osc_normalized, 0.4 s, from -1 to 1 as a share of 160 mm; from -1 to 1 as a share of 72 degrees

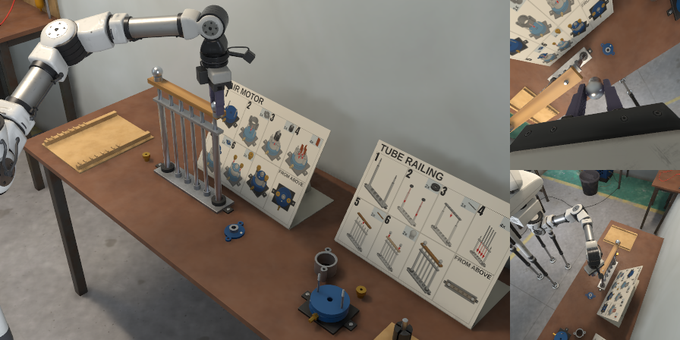R 785 -138 360, 0 0 -100, -42 -91 0, 31. Base. Camera -102 -1143 1117, 58 57 -58, 70 -72 0

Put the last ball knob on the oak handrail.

[0.127, 0.199, 0.234, -0.003, 0.002, 0.216, 0.67, 0.000, 0.000, 0.000]
